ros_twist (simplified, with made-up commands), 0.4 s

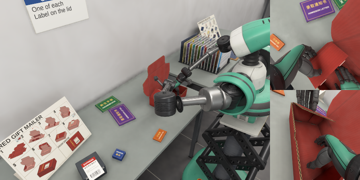R 490 -23 17, 1 1 -100, 56 83 2, 84, tips 15 -3 124, 21 95 126, 4 96 125, -13 96 121, -27 96 107. L 461 131 87, 21 -68 -70, -21 -73 65, 56, tips 16 -10 124, 21 -81 125, 4 -81 125, -13 -82 121, -28 -84 109. Base. Camera -134 970 930, 58 -56 -59, -72 -69 -6

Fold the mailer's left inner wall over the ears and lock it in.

right_twist: {linear: {x: 0.000, y: 0.000, z: 0.000}, angular: {x: 0.00, y: 0.00, z: 0.00}}
right_gripper: {position: 0.068}
right_thumb: {thumb_x: 0.000, thumb_y: 0.000, thumb_z: 0.000}
right_index: {index_x: 0.000, index_y: 0.000, index_z: 0.000}
right_middle: {middle_x: 0.000, middle_y: 0.000, middle_z: 0.000}
right_ring: {ring_x: 0.000, ring_y: 0.000, ring_z: 0.000}
right_little: {little_x: 0.000, little_y: 0.000, little_z: 0.000}
left_twist: {linear: {x: -0.012, y: -0.016, z: -0.035}, angular: {x: 0.59, y: -0.10, z: 0.23}}
left_gripper: {position: 0.057}
left_thumb: {thumb_x: -0.001, thumb_y: -0.006, thumb_z: 0.000}
left_index: {index_x: 0.000, index_y: 0.003, index_z: 0.000}
left_middle: {middle_x: 0.000, middle_y: 0.005, middle_z: 0.000}
left_ring: {ring_x: 0.000, ring_y: 0.005, ring_z: 0.000}
left_little: {little_x: 0.000, little_y: 0.004, little_z: 0.000}
cmd_vel: {linear: {x: 0.000, y: 0.000}, angular: {z: 0.000}}
